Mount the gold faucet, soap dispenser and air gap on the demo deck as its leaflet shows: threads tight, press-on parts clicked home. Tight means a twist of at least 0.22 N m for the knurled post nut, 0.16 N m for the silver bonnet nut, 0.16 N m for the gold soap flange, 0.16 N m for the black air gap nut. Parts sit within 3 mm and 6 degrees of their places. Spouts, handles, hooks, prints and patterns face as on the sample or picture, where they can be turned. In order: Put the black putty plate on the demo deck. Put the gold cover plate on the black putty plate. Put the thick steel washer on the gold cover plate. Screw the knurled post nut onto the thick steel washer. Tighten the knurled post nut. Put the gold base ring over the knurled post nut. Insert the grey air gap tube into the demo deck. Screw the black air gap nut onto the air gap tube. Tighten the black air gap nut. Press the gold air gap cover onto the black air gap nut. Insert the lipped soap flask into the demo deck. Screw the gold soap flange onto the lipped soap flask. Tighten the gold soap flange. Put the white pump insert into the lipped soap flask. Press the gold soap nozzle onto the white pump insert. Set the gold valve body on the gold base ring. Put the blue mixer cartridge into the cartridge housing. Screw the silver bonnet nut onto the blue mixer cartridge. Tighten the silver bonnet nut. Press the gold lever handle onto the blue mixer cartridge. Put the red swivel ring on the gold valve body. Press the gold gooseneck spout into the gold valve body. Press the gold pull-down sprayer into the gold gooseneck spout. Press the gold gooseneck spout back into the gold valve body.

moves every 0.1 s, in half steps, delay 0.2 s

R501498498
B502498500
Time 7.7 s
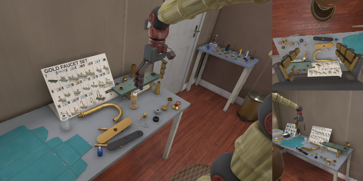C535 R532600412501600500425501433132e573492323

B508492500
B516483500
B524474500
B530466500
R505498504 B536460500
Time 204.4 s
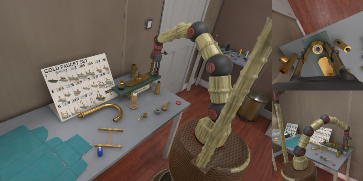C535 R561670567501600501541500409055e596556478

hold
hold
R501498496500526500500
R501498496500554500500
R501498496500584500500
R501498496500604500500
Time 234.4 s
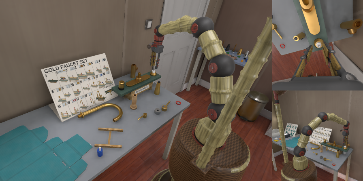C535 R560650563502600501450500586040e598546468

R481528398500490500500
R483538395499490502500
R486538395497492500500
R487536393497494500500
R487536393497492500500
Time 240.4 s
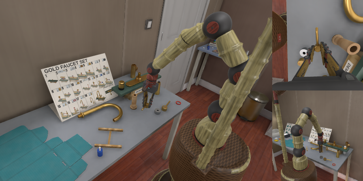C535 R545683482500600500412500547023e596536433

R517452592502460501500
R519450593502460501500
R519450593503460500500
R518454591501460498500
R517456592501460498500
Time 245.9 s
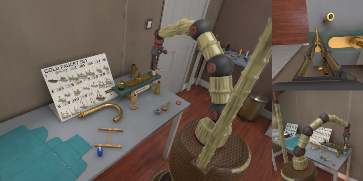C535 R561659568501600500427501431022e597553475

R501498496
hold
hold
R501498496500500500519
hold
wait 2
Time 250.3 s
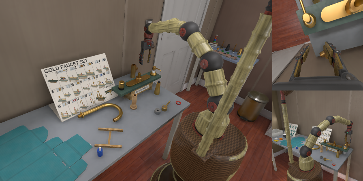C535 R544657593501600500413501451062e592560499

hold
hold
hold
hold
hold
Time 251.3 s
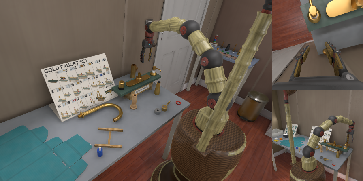C535 R544656593501600501413501451062e593560502

R480500499500506500500
R457502501500512500500
R439504504500518500500
R427508504500522500500
R425510506499524502500
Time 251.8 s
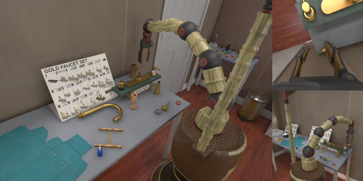C535 R534657594501600501409501460062e588565504

R435510503499520502500
R451510503500516500500
R469508500502510501500
R484504500502506501500
R494500501
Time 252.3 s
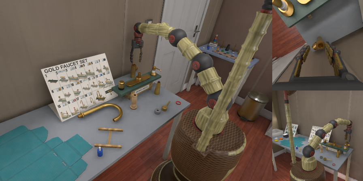C535 R521660596501600500404501473062e579576508

hold
hold
hold
hold
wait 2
R501504496
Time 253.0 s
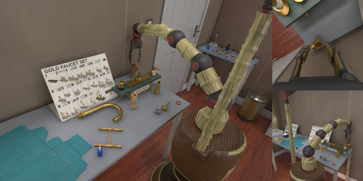C535 R520661596501600500404501474062e578577508

R499514494
R497532495
R497544495
R498548496
R500538497500498500476
R501522498
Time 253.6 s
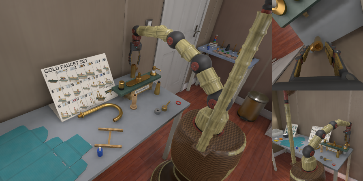C535 R519670595501600500404501474062e577580509

R503512497
R503504497
hold
hold
R501496498500500500489
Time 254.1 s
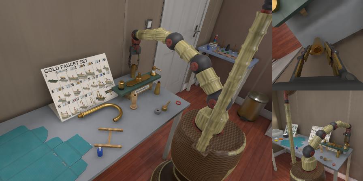C535 R519674595501600500404501473047e577581509

hold
hold
hold
hold
hold
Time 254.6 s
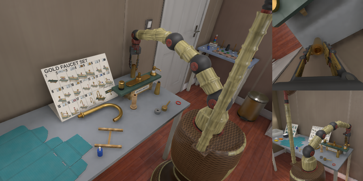C535 R519674595501600500404501473043e577582510

hold
hold
R503486497
R504472495
R504446485502502501500
R507428470502506501500
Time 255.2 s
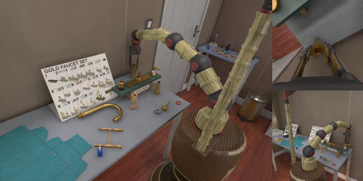C535 R519673595501600500404501473043e577581509

R513416443502508501500
R519418424500512500500
R518418416500514500500
R518420416498514499500
R515418419498512499500
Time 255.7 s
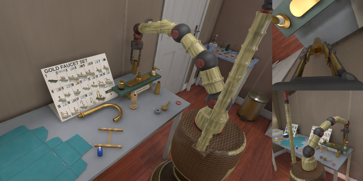C535 R522655581500600501402501481043e583561496

R514416421497512500500
R515416419497512500500
R516418418498512499500
R515418419500512500500
R514420421500512500500
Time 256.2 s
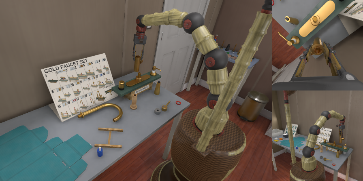C535 R525635560501600501400501491043e591544479

R513432425498510499500
R516452430498510499500
R514482439497508500500
R514502449497506500500
R511510465497504500500
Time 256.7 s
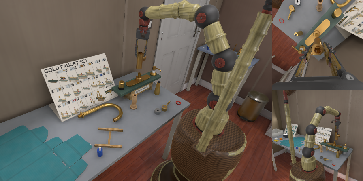C535 R528623540500600501400500501043e598534465

R508508478
R506502489498502499500
hold
hold
hold
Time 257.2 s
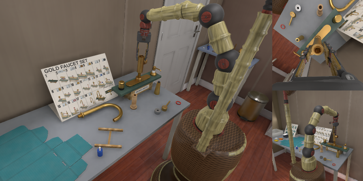C535 R529625536501600499400501503043e600533462

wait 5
R503494503
hold
R504494501
hold
hold
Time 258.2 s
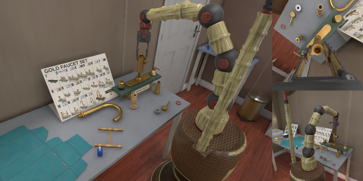C535 R529625537501600499400501503043e600533462

R503500503502500501500
R503508505
R503514505
R503514503
R503520500
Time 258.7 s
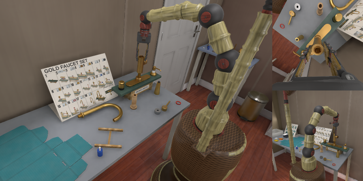C535 R529628538501600500400501503043e600533463

R504528498
R504536498
R503530500
R503520500
R503512500500502503500
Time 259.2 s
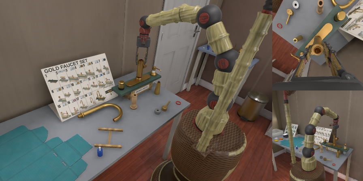C535 R529637538501600500400501503043e598535464

R503510500
R503516500
R502520501
R502524501
hold
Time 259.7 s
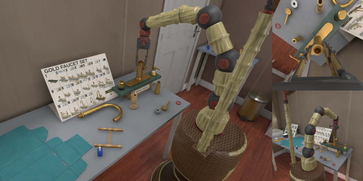C535 R529637537500600500400500503043e598535465

R503524500
hold
hold
R503528500
R503530500
R504530498
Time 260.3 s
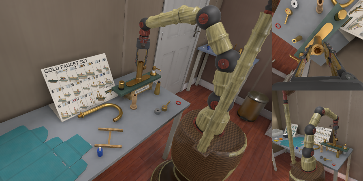C535 R529637538500600500400500503043e597536465

hold
hold
R503522503
R503516500
R503506500500500500500
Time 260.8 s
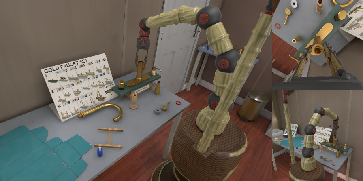C535 R529638537500600500400500503043e597536465

R503498500
R503492500
R503488500
hold
hold
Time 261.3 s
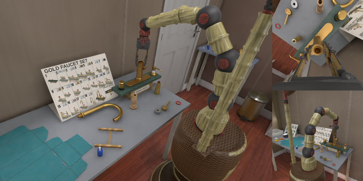C535 R529638537500600500400500503043e598535464

R504492498
hold
hold
hold
R506496499500500500515
hold
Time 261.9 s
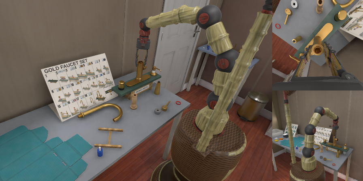C535 R529638537500600500400500503043e599535464

hold
hold
R503496500
hold
hold
hold
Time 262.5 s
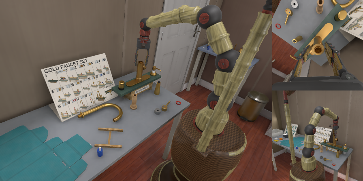C535 R529637537500600500400500503058e598535464

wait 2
R503482500
R503466500500500500486
R503446500
R503436497
R500434487502500501500
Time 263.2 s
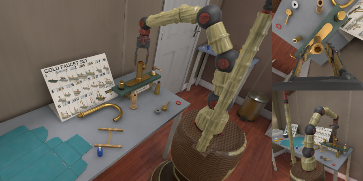C535 R529633537500600500400500503058e599534463

R495444472
R488468449503502500500
R480494427
R474520409503502500500
R472534402504502498500
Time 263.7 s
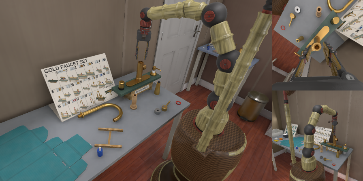C535 R527621530500600502400500504044e602530456

R472544402
R473546405503502500500
R474546406504502501500
R474542403
R472538399502500501500
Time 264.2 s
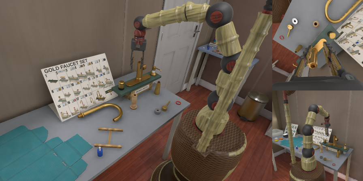C535 R517633503501600507400501506044e602529446

R472536399502502501500
R471532398503502500500
R471530398
R471530398502500501500
R472530399502500501500
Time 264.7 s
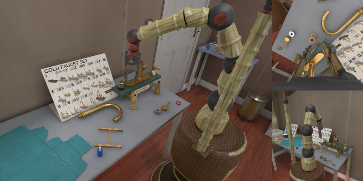C535 R509643477502599510400501507044e599530439

R471530398502502501500
R471532398
R471536398502500501500
R472536399502500501500
R471536400
